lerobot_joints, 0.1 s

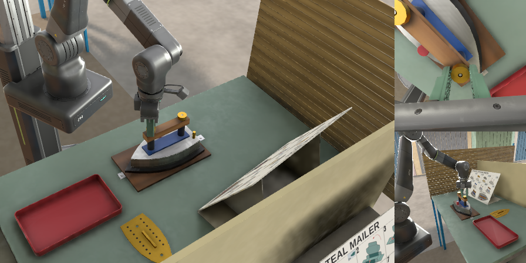R joints 9 30 89 0 61 -37, 507 -136 146, 0 0 -100, 47 -88 0, 27. Torso joints 460. Base. Camera 1008 -904 1036, -30 65 -70, 87 48 7
{"j1.pos": 8.8, "j2.pos": 29.7, "j3.pos": 89.3, "j4.pos": -0.2, "j5.pos": 60.8, "j6.pos": -36.7, "grip.pos": 24, "t1.pos": 460.2, "forward.pos": 0.0, "left.pos": 0.0, "turn_left.pos": 0.0}

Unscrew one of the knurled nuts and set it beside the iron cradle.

{"j1.pos": 8.9, "j2.pos": 29.6, "j3.pos": 89.4, "j4.pos": -0.2, "j5.pos": 60.8, "j6.pos": -64.3, "grip.pos": 0, "t1.pos": 460.2, "forward.pos": 0.0, "left.pos": -0.1, "turn_left.pos": 0.0}
